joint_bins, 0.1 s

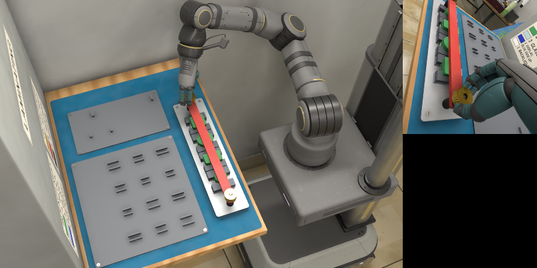R joints 99 82 122 102 -49 91 -38, 367 -154 885, 0 0 -100, 60 80 0, 23, tips 13 21 104, 20 57 105, 5 57 105. Torso joints 338. Base. Camera 614 655 1980, -18 -52 -83, -94 33 0

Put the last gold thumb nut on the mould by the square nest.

136 126 128 136 125 118 144 27 128 129 128 128 128 128 128 128 128 128 128 128 128
